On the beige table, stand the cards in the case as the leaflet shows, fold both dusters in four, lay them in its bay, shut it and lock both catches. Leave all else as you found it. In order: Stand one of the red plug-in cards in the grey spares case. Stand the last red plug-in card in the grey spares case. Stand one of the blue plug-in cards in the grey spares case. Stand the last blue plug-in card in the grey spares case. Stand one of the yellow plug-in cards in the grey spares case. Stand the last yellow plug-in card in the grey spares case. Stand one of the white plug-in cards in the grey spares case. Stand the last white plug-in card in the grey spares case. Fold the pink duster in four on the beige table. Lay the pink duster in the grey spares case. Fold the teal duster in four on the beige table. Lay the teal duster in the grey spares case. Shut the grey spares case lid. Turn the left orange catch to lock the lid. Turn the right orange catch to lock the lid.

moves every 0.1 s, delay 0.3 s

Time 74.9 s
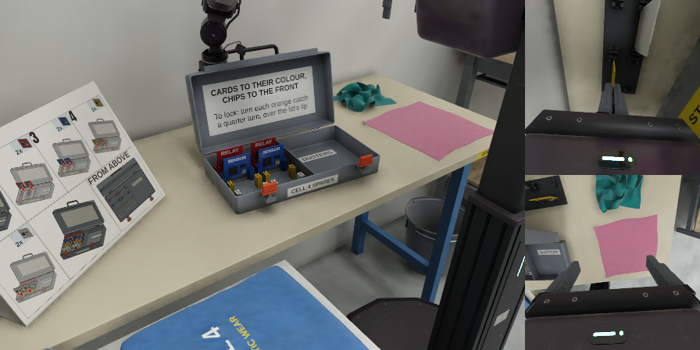C532 R598578586500600500586500552110e670494590 L471633557500600500556500417001e495527496

L513453506
L513454506e503477503
L513455506
L514454506
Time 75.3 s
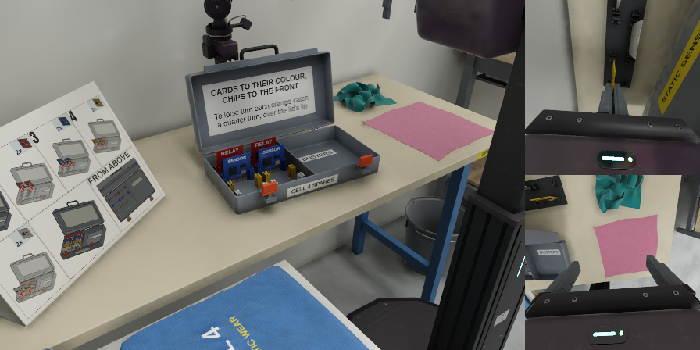C532 R598578586500600500586500552110e670494590 L475614560500600500556500417001e493517492

L513454506e507475504
L513454506e511469508
L514455505e513468508
L514457503e514469506
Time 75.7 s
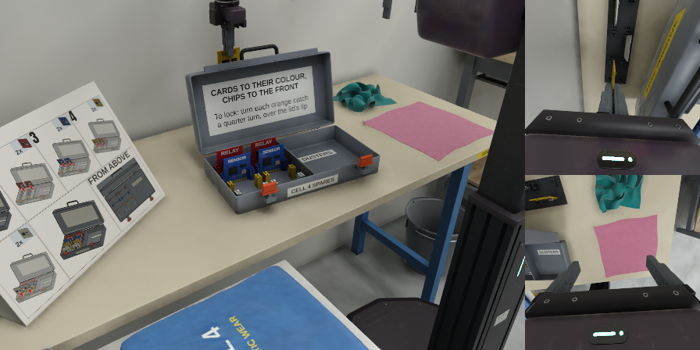C532 R598578586500600500586500552110e670494590 L480594563500600501556501417001e495506492

L515462497e512472500
L516468490e508476493
L518477481500502500500e502483485
L519484473500503500500e497490477
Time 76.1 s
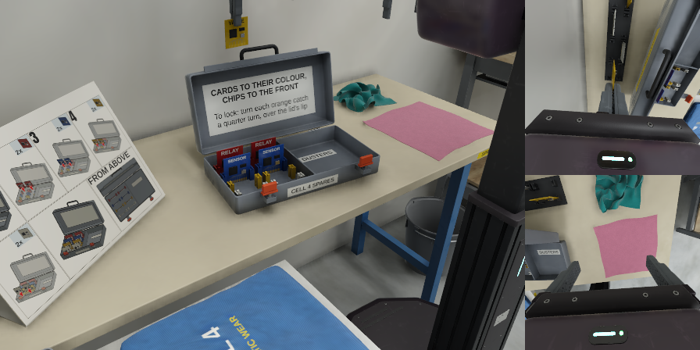C532 R598579586500600499586500552110e670494590 L486576565500600500556500417001e499492492

L520492465500504500500e495492471
L521497460500504499500e496492467
L523499458500503499500e495498465
L523500458500503500500e493505466
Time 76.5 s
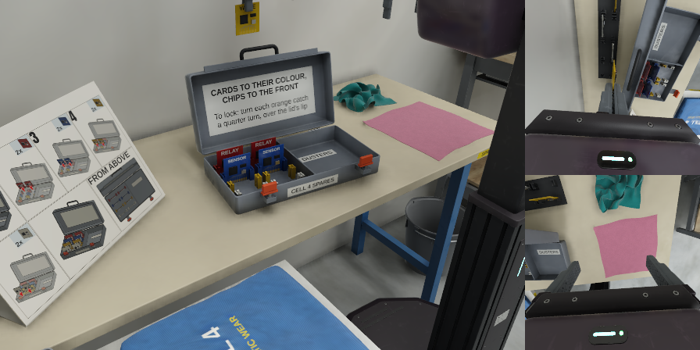C532 R598578586500600499586500552110e670494590 L494568554499600500553501415001e498486480

L520504460499504500500e493509469
L517509463499504500500e494512472
L512516468e494515476
L506523472e494516480
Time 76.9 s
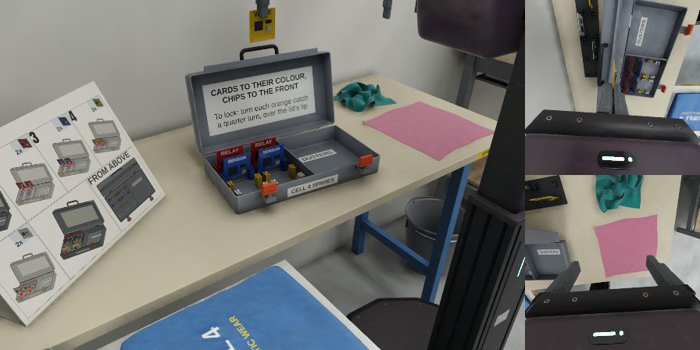C532 R598578586500600500586500552110e670494590 L504569536500600501548501412001e496487463

L501531476e493520484
L497537480e492525487
L494541482e493525490
L493542482500501500500
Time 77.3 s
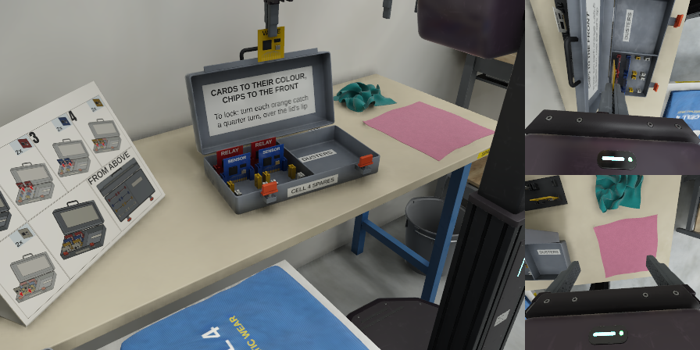C532 R598578586500600500586500552110e670494590 L507579523500600500546500411001e493495452

L493541482e496527488
L492538480e498531485
L490533475e501532476
L489528470e506529470
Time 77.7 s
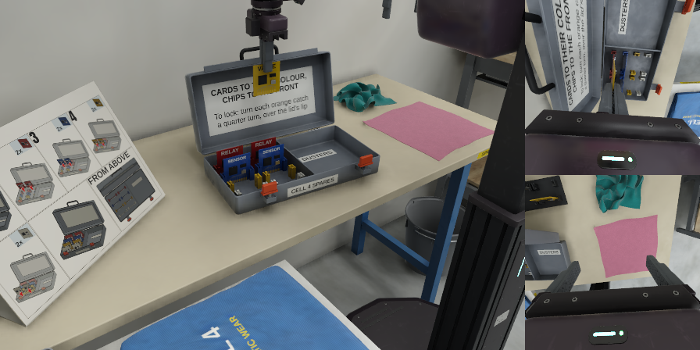C532 R598579586500600500586500552110e670494590 L503598516500600500545500411001e491508446

L487524464e512525465
L486520462e517521463
L486517461e518515465
L487518463e517507471
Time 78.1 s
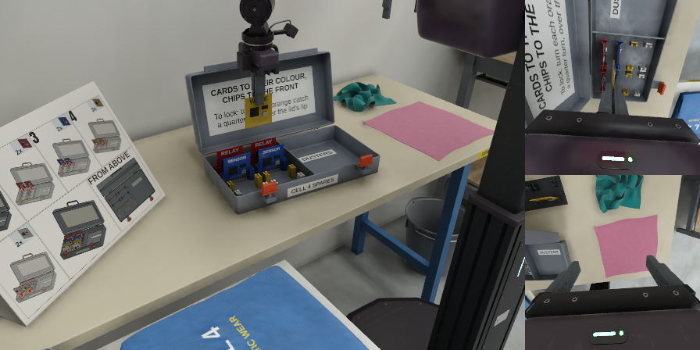C532 R598579586500600499586500552110e670494590 L498612502500600500545500411001e494521432

L491522474e508499484
L495525486
L499525494
L501523499
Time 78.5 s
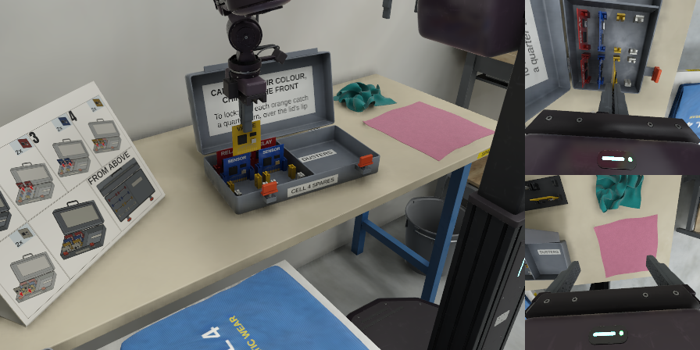C532 R598578586500600500586500552110e670494590 L492621487500600500546500411001e501525419

L502519500
L502514499
L502511499
L502509499
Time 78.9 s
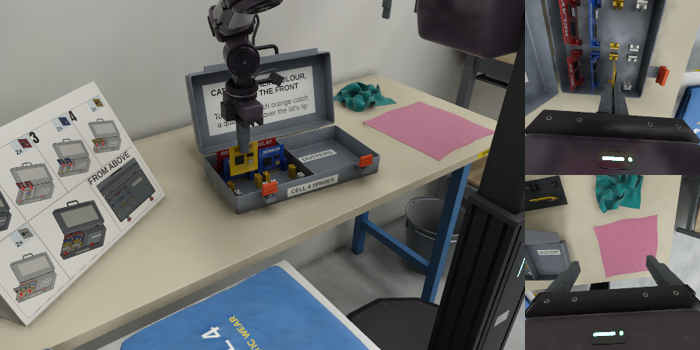C532 R598579586500600499586500552110e670494590 L491632486500600500545500411001e499525422

L501508500
L501509500
L501511499
L502511499
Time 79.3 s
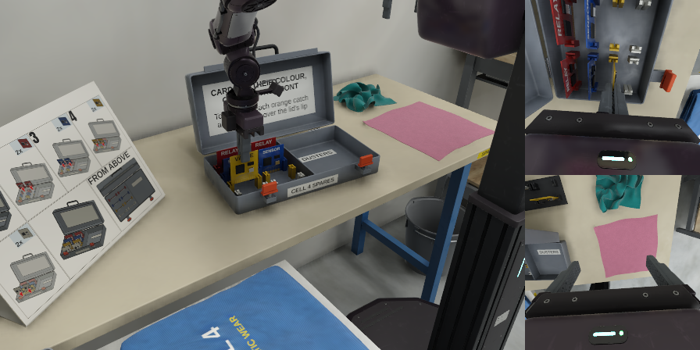C532 R598578586500600500586500552110e670494590 L491637486500600500545500411001e498525425

L502509499
L502506499
hold
hold
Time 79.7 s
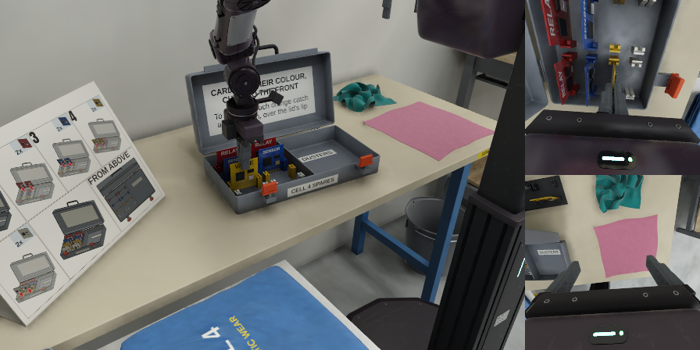C532 R598578586500600500586500552110e670494590 L491642486500600500546500411001e496525428

L501499499
hold
L501499500500500500521
hold
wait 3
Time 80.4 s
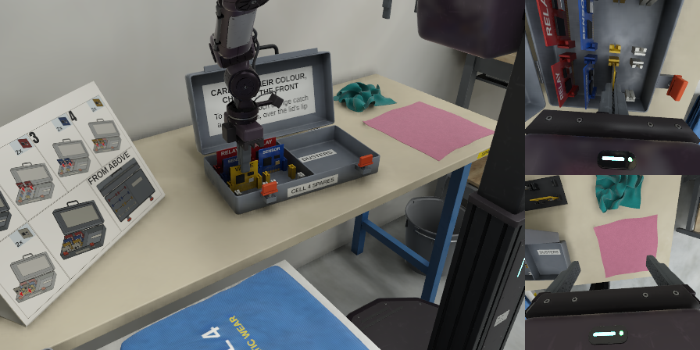C532 R598578586500600500586500552110e670494590 L491642486500600500546500411001e496525428

hold
hold
hold
hold
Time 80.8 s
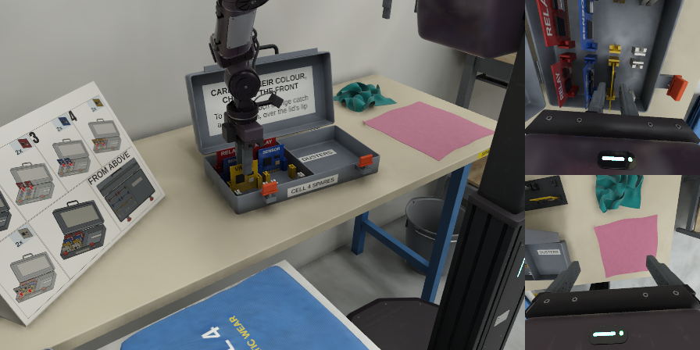C532 R598578586500600500586500552110e670494590 L491642486500600500546500411022e496525428

hold
L502499500
hold
hold
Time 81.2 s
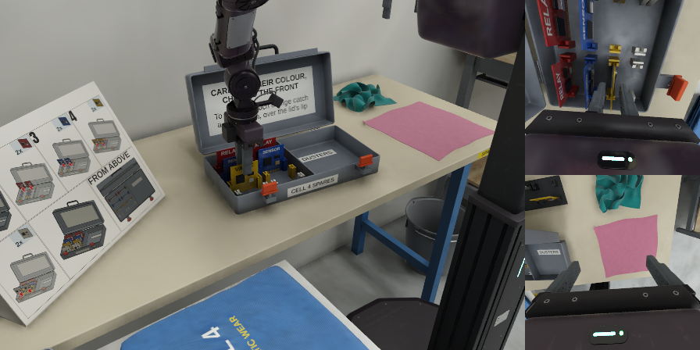C532 R598578586500600500586500552110e670494590 L491642486500600500545500411022e496525428

L501500500
hold
hold
hold
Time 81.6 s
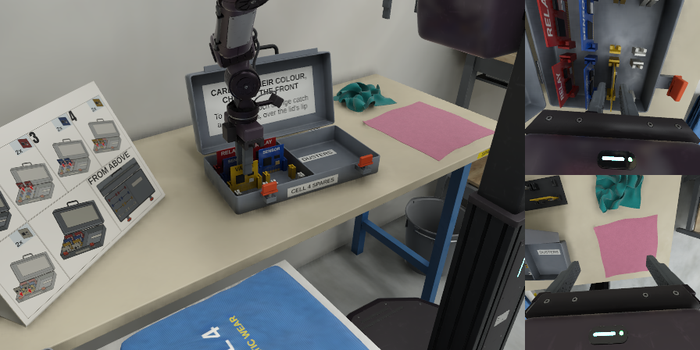C532 R598578586500600500586500552110e670494590 L491642486500600500545500411022e496525429

L501493499
L501487499
L502480500
L504476502
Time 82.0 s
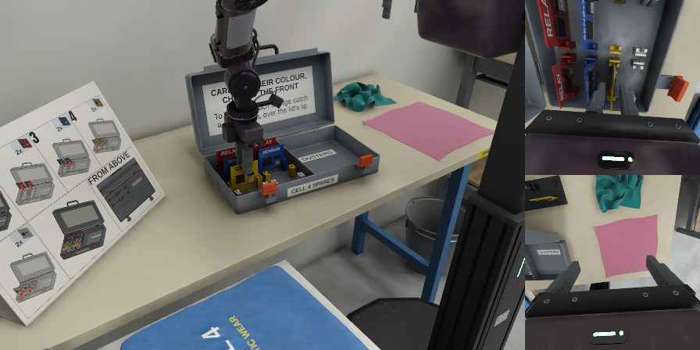C532 R598578586500600500586500552110e670494590 L491642486500600500545500411022e496525428

L510475512
L518476524
L523477531
L524477534
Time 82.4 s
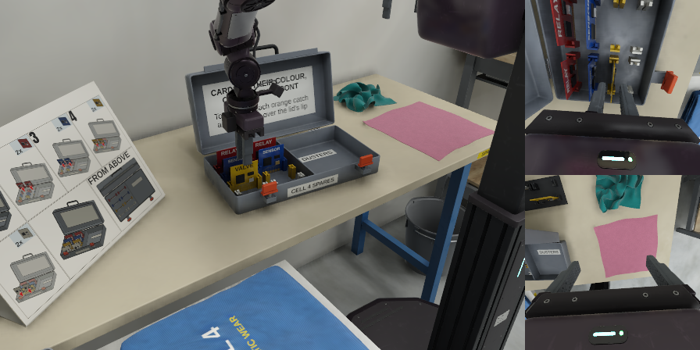C532 R598578586500600500586500552110e670494590 L492633487500600501546501411022e498525424

L525477534
L526477532
L526475531
L526474530
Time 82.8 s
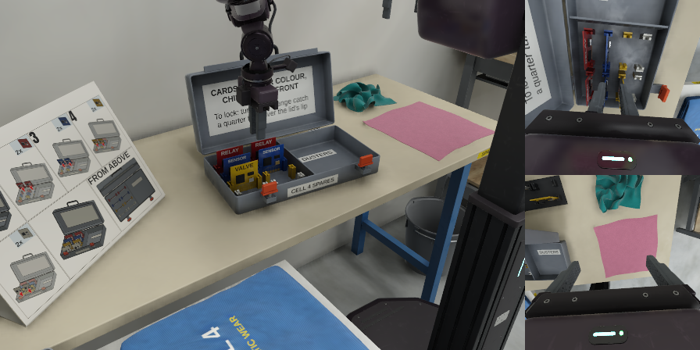C532 R598579586500600499586500552110e670494590 L501623501500600500545501411022e492523436

L527474529
L527473529e495488541
L527472528e498478542
L527471527e502466542
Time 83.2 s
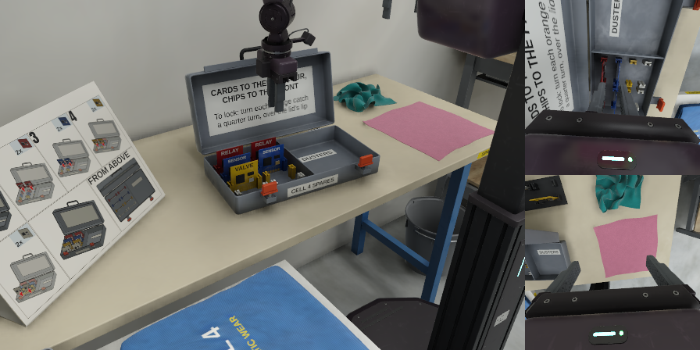C532 R598578586500600500586500552110e670494590 L513612515500600500546501411022e488521452

L527471526e507461541
L527471526e512461539
L526472527e516463537
L523473528e518468534
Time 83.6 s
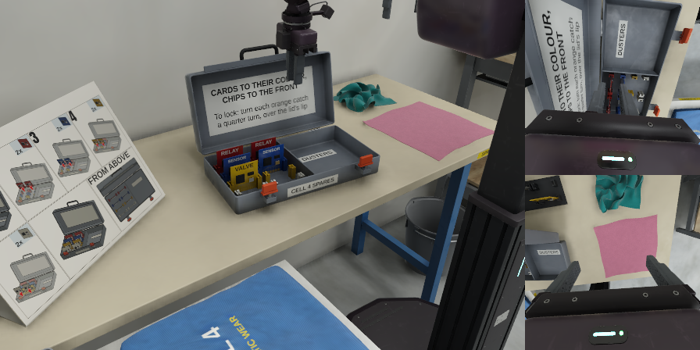C532 R598578586500600500586500552110e670494590 L524600528500600500546501411022e489507470

L517478531500499499500e516479530
L510483534
L501489538500498500500
L493495540500497500500
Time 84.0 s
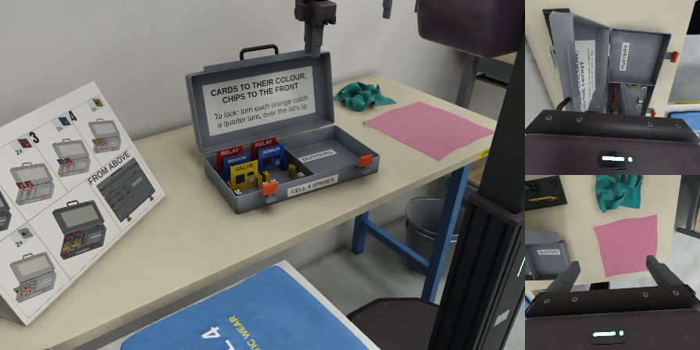C532 R598578586500600500586500552110e670494590 L534588541499600500546500411022e496493485

L489498542500496499500
L487499542500496499500e517501530
L486500541500497500500
L487502540500497500500
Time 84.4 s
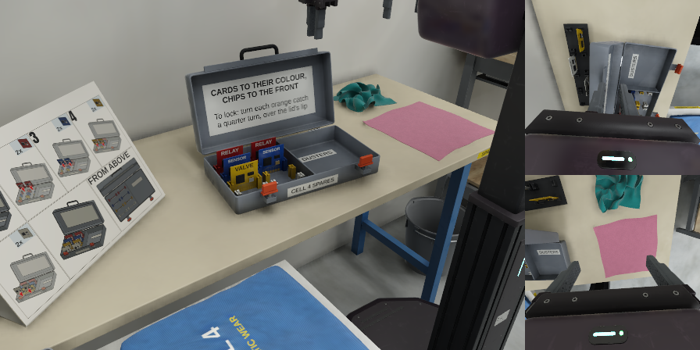C532 R598579586500600500586500552110e670494590 L534584559500600499549499413022e502493497

L490508536500496500500
L493515530
L497524522501498500500
L500531515
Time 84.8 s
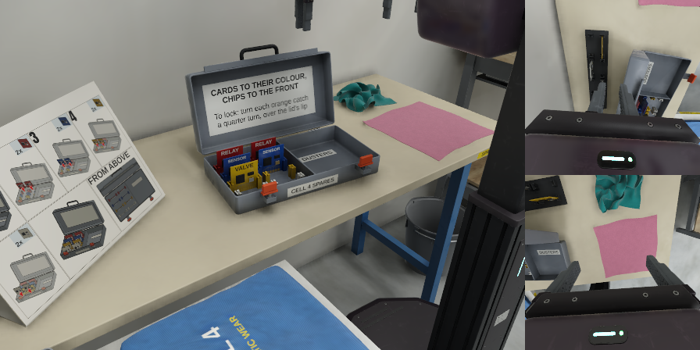C532 R598578586500600500586500552110e670494590 L528585578501600498554498416022e510495510

L503538508
L506543504
L507545503
L507545503
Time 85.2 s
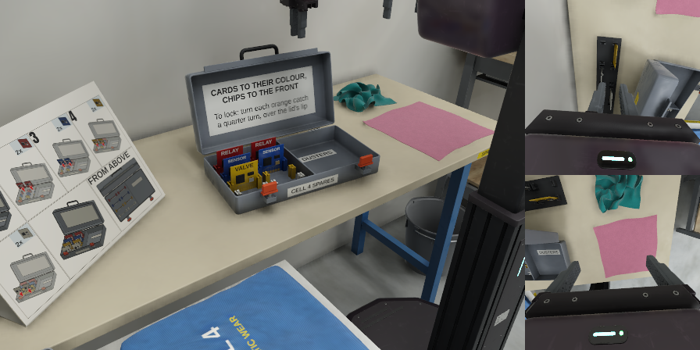C532 R598579586500600500586500552110e670494590 L527597587501600498556498417022e515504518

L507542501
L506537498
L505530495
L504525493
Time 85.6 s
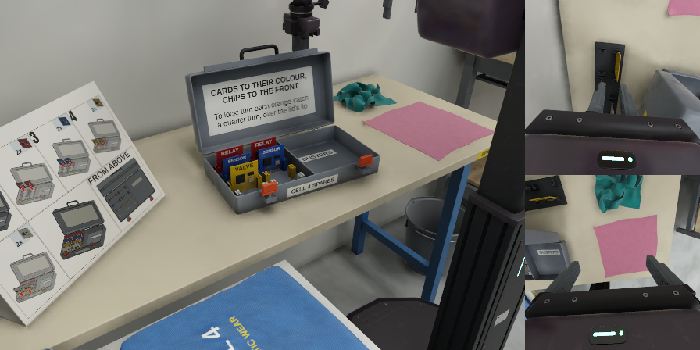C532 R598578586500600500586500552110e670494590 L530617589501600498556498417022e518516524

L503523493
L502522494
L502519496
L501516497
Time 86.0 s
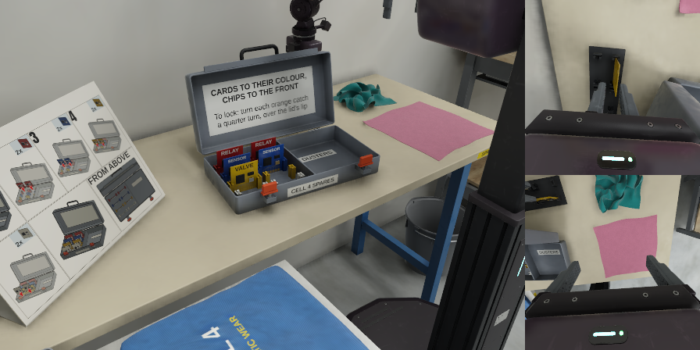C532 R598578586500600500586500552110e670494590 L532631588501600499556498417022e519524524

L500513498
L500508499
L500504498
Le505498504
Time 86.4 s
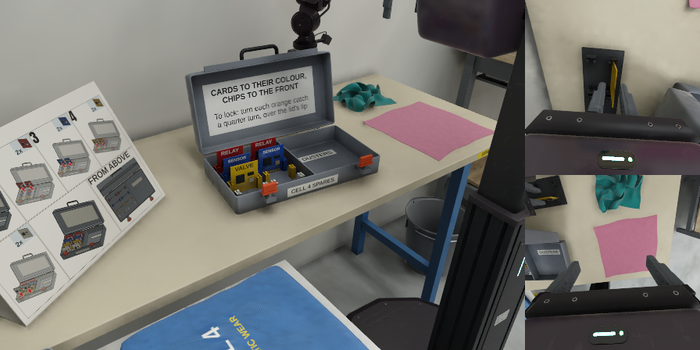C532 R598579586500600499586500552110e670494590 L532640587501600499556498417022e520529525

hold
hold
L500499498500500500495
hold
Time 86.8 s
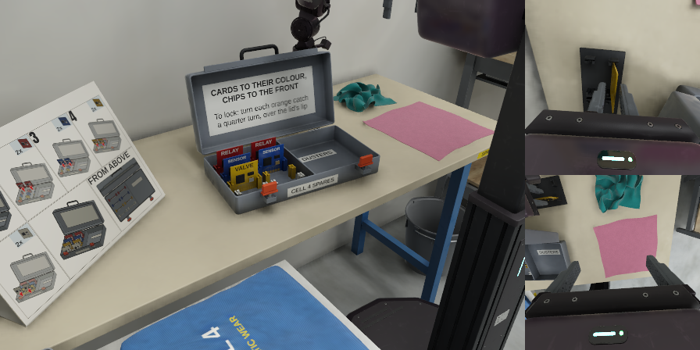C532 R598579586500600499586500552110e670494590 L532641587501600499556498417022e521529526

hold
hold
hold
L500499498500500500495
hold
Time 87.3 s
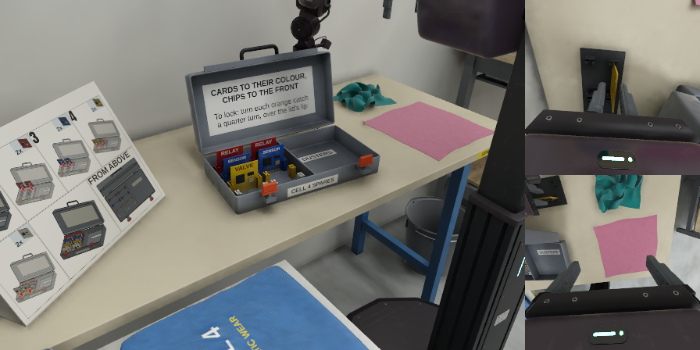C532 R598579586500600499586500552110e670494590 L532641587501600499556498417017e521529526

L500499498500500500497
hold
L500499499500500500497
hold
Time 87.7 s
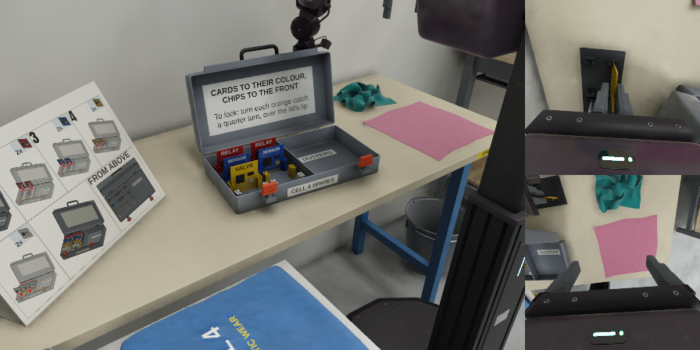C532 R598579586500600499586500552110e670494590 L532641587501600499556498417008e521529526

L500500498500500500497
hold
hold
hold
